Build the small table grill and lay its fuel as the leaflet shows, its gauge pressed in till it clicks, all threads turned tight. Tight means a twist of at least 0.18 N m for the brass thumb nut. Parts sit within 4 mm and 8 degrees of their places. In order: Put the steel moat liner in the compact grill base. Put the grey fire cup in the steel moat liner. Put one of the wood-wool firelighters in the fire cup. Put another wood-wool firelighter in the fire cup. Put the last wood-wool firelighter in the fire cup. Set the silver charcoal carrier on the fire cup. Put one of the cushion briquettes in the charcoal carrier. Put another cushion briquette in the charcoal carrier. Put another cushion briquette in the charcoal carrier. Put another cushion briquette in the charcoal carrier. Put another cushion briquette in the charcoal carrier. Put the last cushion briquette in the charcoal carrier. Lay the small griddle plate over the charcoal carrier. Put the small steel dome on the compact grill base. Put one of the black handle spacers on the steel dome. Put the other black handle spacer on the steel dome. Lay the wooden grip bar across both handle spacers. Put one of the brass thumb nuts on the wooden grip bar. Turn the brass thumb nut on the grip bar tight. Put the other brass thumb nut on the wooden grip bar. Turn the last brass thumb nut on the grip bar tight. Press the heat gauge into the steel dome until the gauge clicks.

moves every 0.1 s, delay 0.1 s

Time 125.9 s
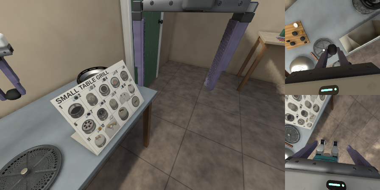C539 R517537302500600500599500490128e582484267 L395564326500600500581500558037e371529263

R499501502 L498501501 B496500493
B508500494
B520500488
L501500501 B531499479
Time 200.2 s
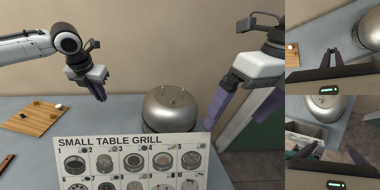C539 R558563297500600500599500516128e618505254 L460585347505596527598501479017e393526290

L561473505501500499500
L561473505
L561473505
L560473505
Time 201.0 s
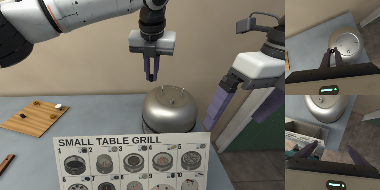C539 R558563297500600500599500516128e618505254 L512563351505596526598500479017e442513302

L517518503
L506513502
hold
L500501499
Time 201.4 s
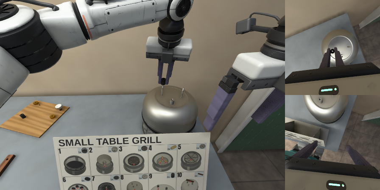C539 R558564297500600500599500516128e619505254 L522569352505596527598501480017e452515302

hold
hold
L499501501
L499503501
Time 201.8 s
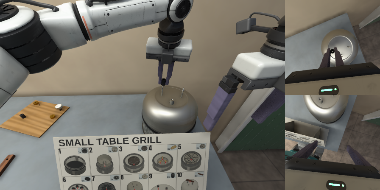C539 R558564297500600500599500516128e619505254 L522569352505596527598500480017e451515302

L500505500
L500505500
L500506500500500499500
L500507500
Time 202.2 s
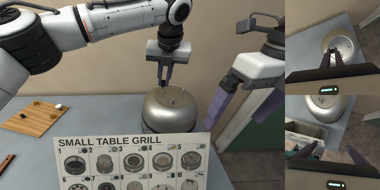C539 R558564297500600500599500516128e619505254 L522571352505596527598500480017e451516302

L500507500
L500506500
L500504500
hold
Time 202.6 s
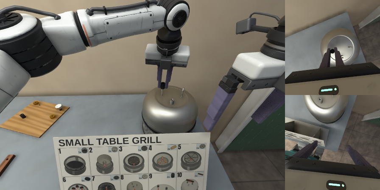C539 R558564297500600500599500516128e619505254 L522574352506596527598500480017e450518303

hold
hold
L500508500
L500515500
L500521500
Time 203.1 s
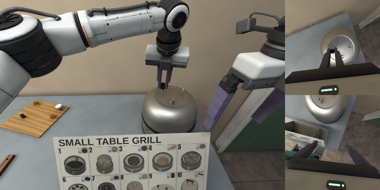C539 R558564297500600500599500516128e619505254 L522575352506596527598500480017e450519303

L500522500
L500516500
L500507500500500500510
hold
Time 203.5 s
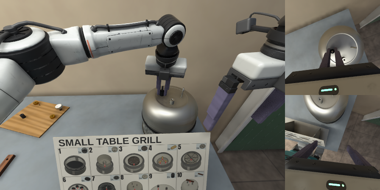C539 R558564297500600500599500516128e619505254 L522583352506596527598500480017e449523304

hold
hold
hold
hold
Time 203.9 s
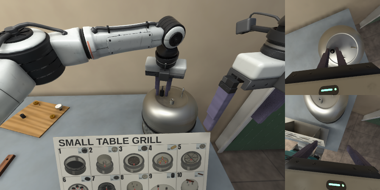C539 R558564297500600500599500516128e619505254 L522584352506596527598500480027e449523304

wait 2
L500488501
L499476501e503485496
L497462500
L491457500500499500503
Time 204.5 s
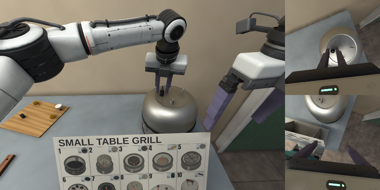C539 R558564297500600500599500516128e619505254 L522579352506596527598500480027e449520303

L475468501501498500500
L457486503501497500500
L445504504501496500500e449500500
L441515504502496500500e443505497
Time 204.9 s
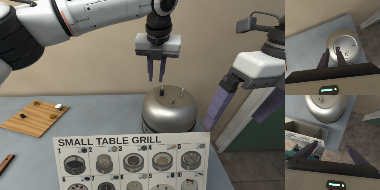C539 R558563297500600500599500516128e618505254 L511566353505596528599500483030e440514302

L439520504502496500500e442510493
L438521504501495500500e445512489
L437521504501495500500e449513486
L437521503501495500500e451514482
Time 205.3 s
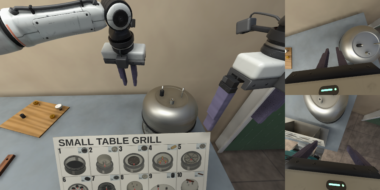C539 R558564297500600500599500516128e619505254 L485573355504595532599500489030e416518299

L437521504501495500500e454515479
L438520504502495500500e457514476
L438520504502496501500
L438520504502496501500
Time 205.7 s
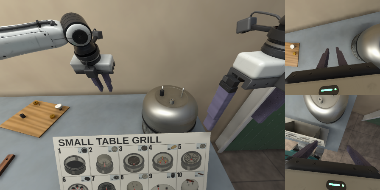C539 R558563297500600500599500516128e619505254 L457582357502594534600499497030e395524290

R500500500 L437520504502495500500
L437520503501495500500
L437520504501495501500e476510472
L438520505502495501500e479508472
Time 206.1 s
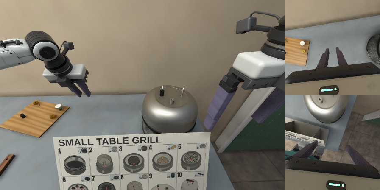C539 R558563297500600500599500516128e619505254 L430591358500593537600499503030e380532277

L438519504502495501500
L437520503502495500500
L437520504502495500500
L438520504502495501500
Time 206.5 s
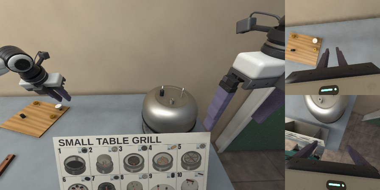C539 R558563297500600500599500516128e619505254 L406599360497592539600500510030e372536266

L438519504502496501500
L437520504503496501500
L437520504503495501500
L438520504502495501500e499503500
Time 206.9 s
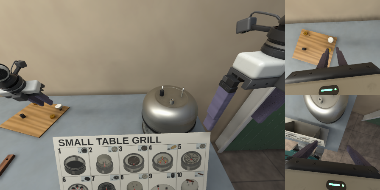C539 R558563297500600500599500516128e619505254 L375609362493591542599500517030e369539260

L438520504502495501500e502502506
L438519504502495501500
L440519504502495501500
L446518504502496501500
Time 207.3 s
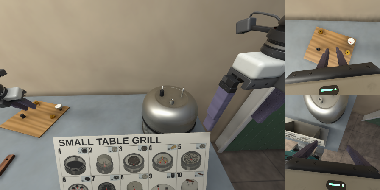C539 R558563297500600500599500516128e619505254 L348617363490589543597500524030e370542262

L460515503502497501500
L475512502
L489507502
L497503502500499500500
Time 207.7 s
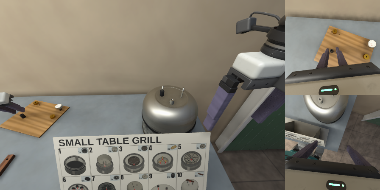C539 R558563297500600500599500516128e619505254 L329624364487588545596499528030e375547270

L500500501
hold
L501501500
L501507500500500501500
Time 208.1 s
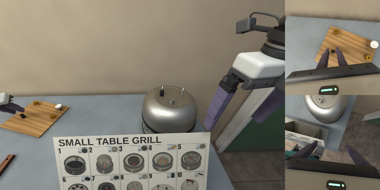C539 R558563297500600500599500516128e619505254 L329625364487588545596499529030e375548271

L500515499
L500520500
L500521500
L501515500
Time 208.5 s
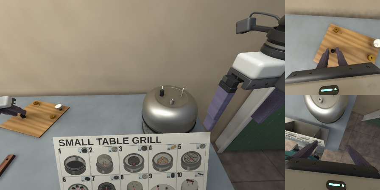C539 R558563297500600500599500516128e619505254 L329630364486588545596500529030e377551272

L501507500
hold
hold
L499500500500500500480
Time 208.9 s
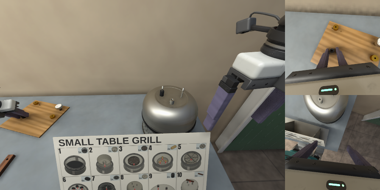C539 R558563297500600500599500516128e619505254 L329634364486588545596500529030e378553274

hold
hold
hold
hold
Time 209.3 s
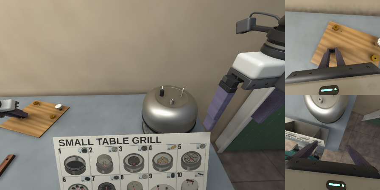C539 R558563297500600500599500516128e619505254 L329634364486588545596500529016e378553274

hold
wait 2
L501490500
L505480500
L520474499500502500500
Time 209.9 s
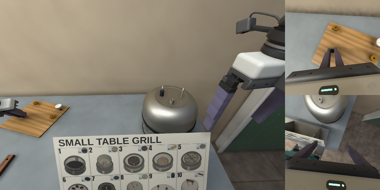C539 R558563297500600500599500516128e619505254 L329632364486588545596500529016e377552273

L536475497500504500500e481474472
L550477496500505499500
L560479496500506499500
L564480496499507499500
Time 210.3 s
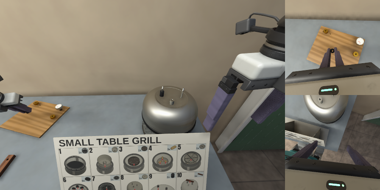C539 R558564297500600500599500516128e619505254 L346621363488588546597500524016e370543263

L564479496500507499500
L564479496500507499500
L564479496500507499500
L564480496499507499500
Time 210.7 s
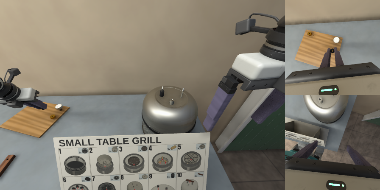C539 R558564297500600500599500516128e619505254 L370613361492588547599500515016e367541256

L564480496499507500500
Re500500499 L564480496499507500500e506492514
L563480496500507499500
L563479496500507499500
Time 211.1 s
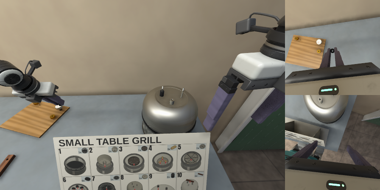C539 R558564297500600500599500516128e619505254 L401603359498588547600501504016e369538260

L563480496499507500500
L563480496500506500500e516489527
L562480496500506499500e519487528
L562479495500507499500e522487529
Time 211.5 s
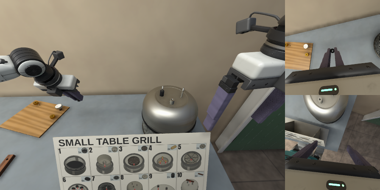C539 R558563297500600500599500516128e618505254 L428594357502588547600501495016e374534270

L563479495500507500500e526487531
L563480496500506500500e529487531
L563480496500506499500e533486530
L562480496500507499500e536485528
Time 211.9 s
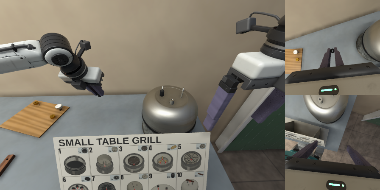C539 R558563297500600500599500516128e618505254 L456585355507588547599500485016e385529283

L562479496500507500500e540486527
L562479495500507500500e543485524
L563479495500506499500e545485521
L563479495500506499500e547486518
